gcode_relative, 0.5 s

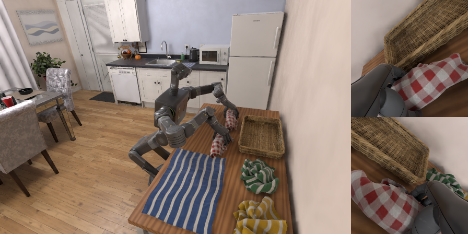R 455 -173 919, 0 0 -100, 100 -7 0, 72, tips 16 -8 124, 21 79 125, 4 78 125, -13 76 122, -28 90 109. L 455 167 919, 0 0 -100, -100 -5 0, 69, tips 16 -11 125, 21 -98 126, 4 -93 125, -12 -90 122, -28 -92 108. Base. Camera 610 -1222 1674, -36 80 -48, 92 38 -6

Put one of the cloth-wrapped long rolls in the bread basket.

T1 G91 G1 X25.6 Y25.1 Z50.5 A0.0 B0.1 C1.5 S57.1
T2 G91 G1 X2.6 Y20.8 Z33.4 A0.0 B0.0 C-0.5 S54.3
T2 M100 (index) 0.0 1.0 0.0
M100 (base) -0.2 0.3 0.0
